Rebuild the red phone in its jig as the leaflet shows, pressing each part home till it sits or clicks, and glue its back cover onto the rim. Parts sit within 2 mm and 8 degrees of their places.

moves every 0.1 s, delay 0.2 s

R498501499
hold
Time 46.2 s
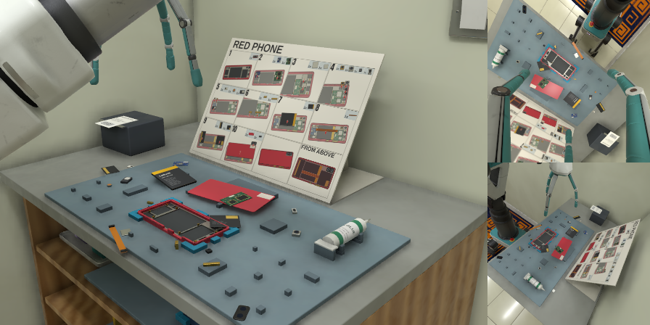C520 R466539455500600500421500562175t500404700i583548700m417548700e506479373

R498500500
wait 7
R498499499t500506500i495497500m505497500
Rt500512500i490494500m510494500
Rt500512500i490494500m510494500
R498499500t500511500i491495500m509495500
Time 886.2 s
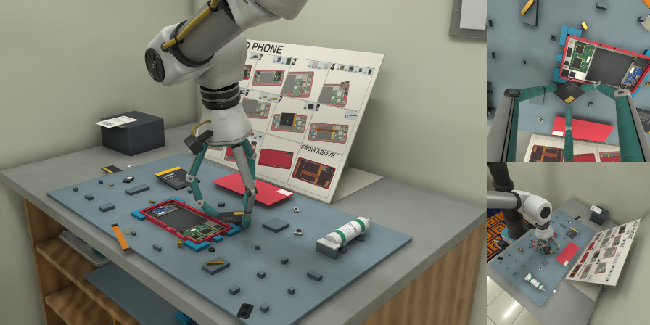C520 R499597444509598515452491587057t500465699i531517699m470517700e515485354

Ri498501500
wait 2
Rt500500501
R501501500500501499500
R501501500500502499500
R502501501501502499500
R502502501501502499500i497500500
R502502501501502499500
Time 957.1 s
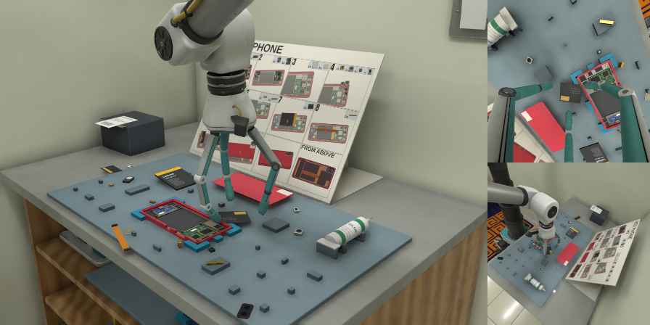C520 R499594443505600505404504527075t500456700i538522700m462522700e517476362

R499504499
R498503499
hold
R498501500
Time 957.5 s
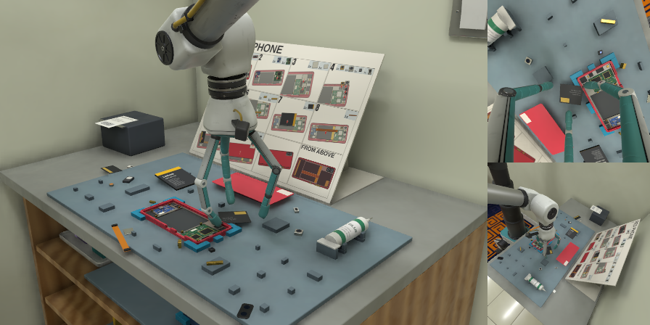C520 R500595443505600505404504527075t500456700i538522700m462522700e517476362

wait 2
R499501500
hold
R500501501
hold
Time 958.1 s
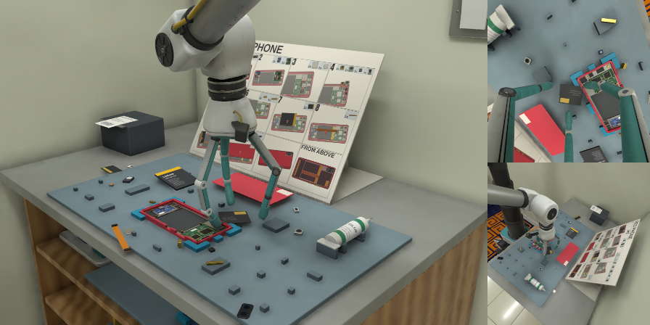C520 R499596443505600505404504527075t500456700i538522700m462522700e517477362

R500500501
R500500501
hold
hold
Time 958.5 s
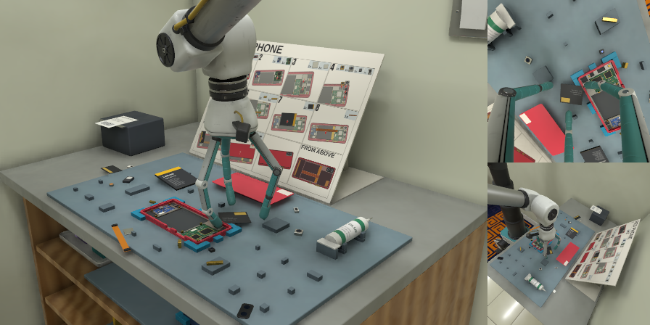C520 R500596443505600505404504527075t500456700i538522700m462522700e517477362

hold
hold
hold
hold
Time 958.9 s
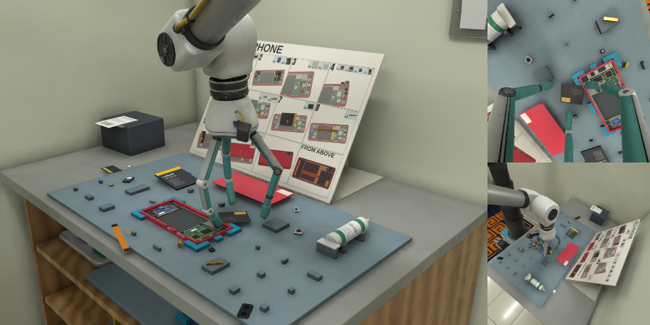C520 R500596444505600505404504527076t500456700i539522700m462522700e517477362

hold
R499501500
R500501500
R500501501i499499500
R500501501
R500501502
Ri498499500
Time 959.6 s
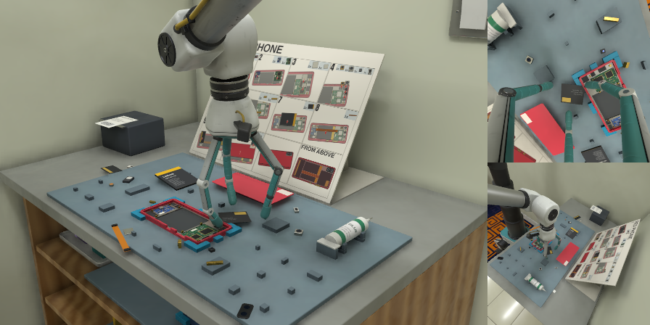C520 R500596444505600505404504527076t500456700i539523700m462522700e517477363

R500501501i497498500
hold
Ri495498500
hold
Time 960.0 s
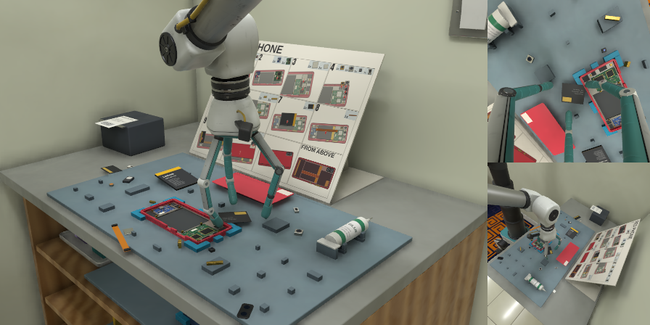C520 R501596444505600505404504527077t500456700i541523700m462522700e517477363

Ri495497499
Ri494497499
hold
Ri494496500
Ri494496500
hold
Ri493495500
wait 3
Ri493494499
hold
Ri492494499
hold
hold
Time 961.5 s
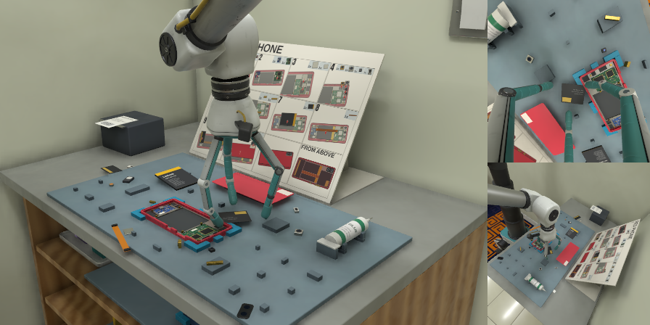C520 R501596444505600505404504527076t500456700i539523699m462522700e517477363

hold
Ri492494499
hold
hold
Ri491494499
hold
hold
hold
hold
Ri491494500
hold
hold
hold
hold
hold
Ri491493499
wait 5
Ri492492498
hold
hold
hold
hold
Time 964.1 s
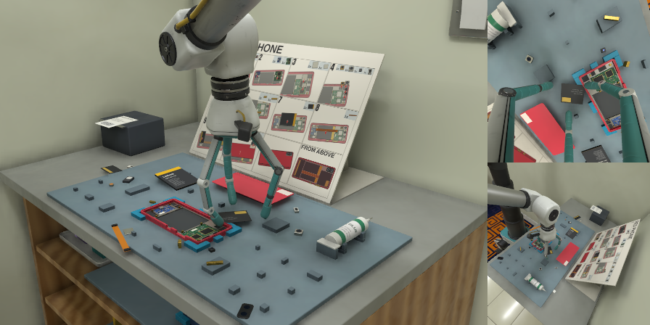C520 R500596444505600505404503527075t500456700i537522699m462522700e517477363

Ri493493500
Ri494493500
hold
hold
hold
hold
Ri494493500
hold
hold
hold
hold
Ri495493500
hold
hold
hold
hold
hold
hold
hold
hold
hold
Ri495494499
hold
hold
Ri496494500
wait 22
R499502499
R498501498
R497501497
R497500496i496494500
R498499496
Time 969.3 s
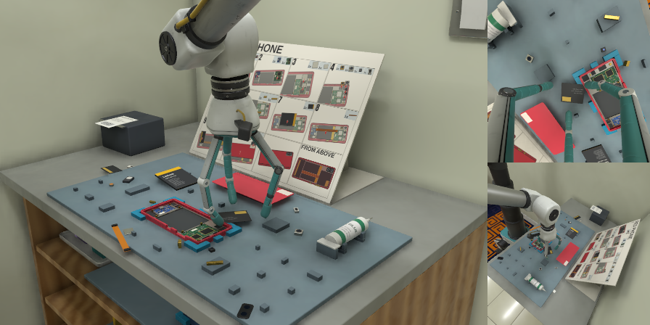C520 R500595444505600505404503527075t500456700i538522699m462522700e517477363

R499497497i498495500
R499496499i499497500
R498495500i501501500
Ri503505500
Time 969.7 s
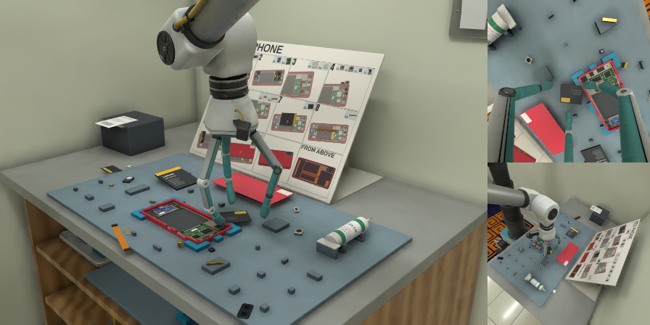C520 R500595443505600505404504527072t500456700i536517700m462522700e517476362

Ri503505500
hold
hold
R495500496499493500500t500503500i497499500m502499500e501495503
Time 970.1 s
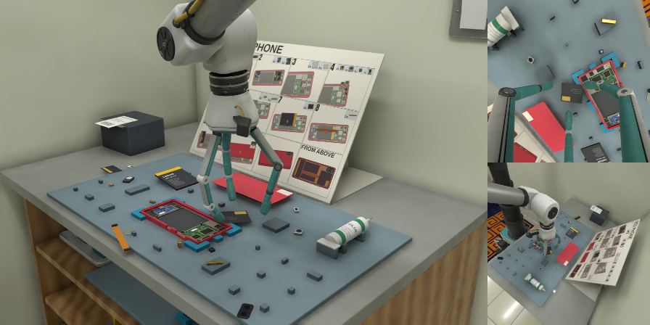C520 R500594444505600505404504527074t500456700i537521700m462522700e517476362

R492499493498485501500t500505500i496498500m504497500
R489499491497479501500t500505500i496498500
R488499490497478501500t500505500i496497500m504497500
R488500490497478501500t500505500i496497500m505498500
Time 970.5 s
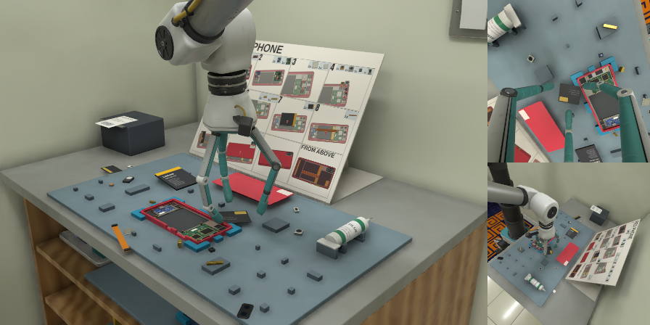C520 R499593442504600504402504517068t500460700i535520700m465520700e517475362

R488500490497478502500t500505499i494497499m506497499
R488500490497477502500t500517496i479488495m521488495
R489499490497477502500t500501500i499500500m501500500
R488499490497477502500m494503502
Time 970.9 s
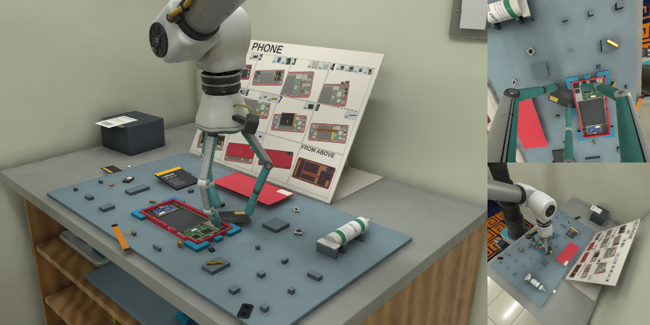C520 R495593439502600502400502492053t500467699i528516699m472516699e518473362

R488499490498478502500t500491502
R488500490498478502500i504502501
R489500490498478503500t500499500e501492504
R489499490498477503500
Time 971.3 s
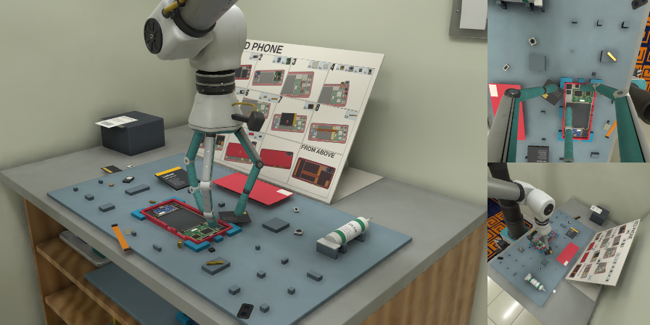C520 R492593436499600499406499466055t500466699i529517699m471517700e518471362

R488499490498477503500
R488499490498477503500
R489500490498479503500
R492500493499485502500
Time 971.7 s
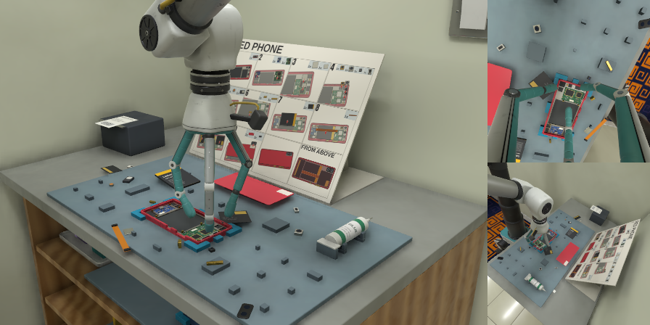C520 R488592432496600497418495443056t500465699i530517700m470517700e518469362

Rt500498500i502501500m498501500
R497502498
R498504499
R498506499
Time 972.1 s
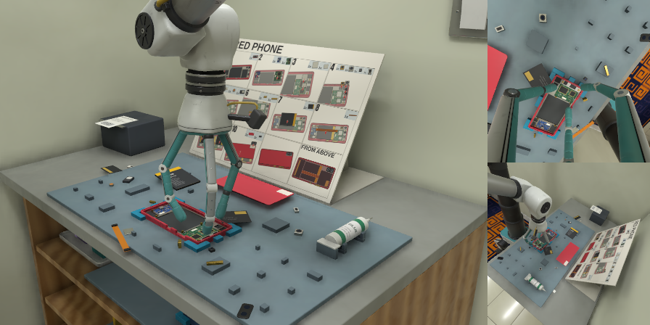C520 R486592430495600495429493430058t500464699i531518700m469517700e518468362

R498506500e499507501
R498506500e498512499
R499505500e498513497
R499504499
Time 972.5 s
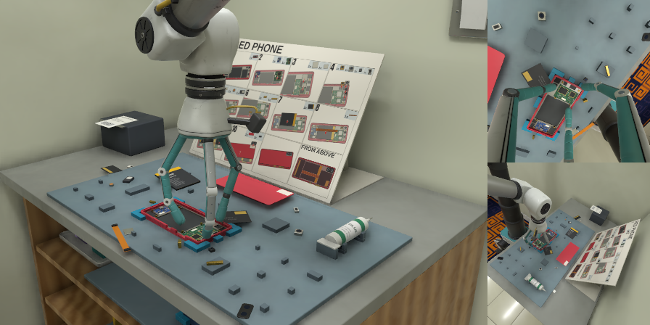C520 R486594430495600495429493430060t500464699i531518700m469518700e518469363

hold
hold
hold
hold
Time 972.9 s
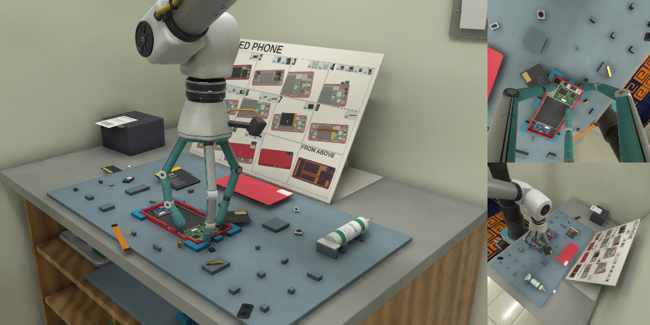C520 R486595430495600495429493430060t500464699i531518700m469518700e518472361

hold
R499501500
R500501501
hold
R500501501
R500501501
R500502502
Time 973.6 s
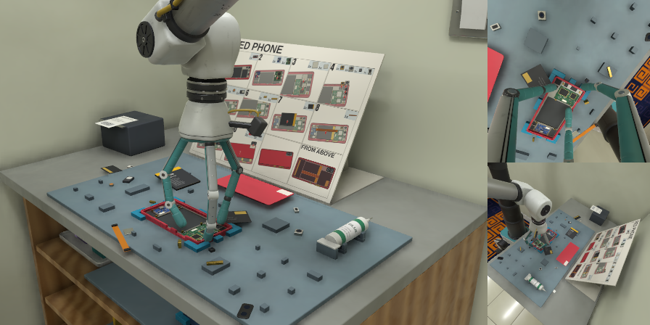C520 R486595430495600495429493430059t500464699i531518700m469518700e518472361

R500502502
R500502501t500497501
Rt500496501
Rt500495501
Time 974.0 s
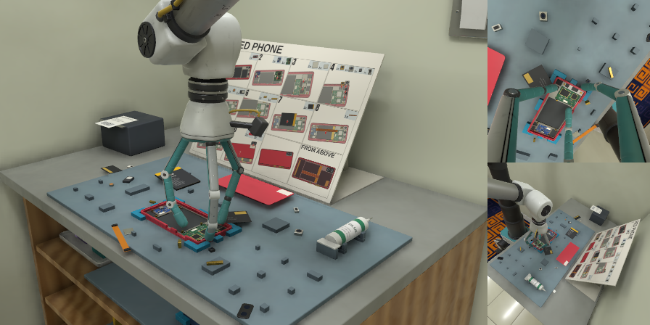C520 R487595431495600495429493430058t500467699i531518700m469518700e518472362

Rt500494501
Rt500493501
hold
Rt500492502
hold
Rt500491502
Rt500491501
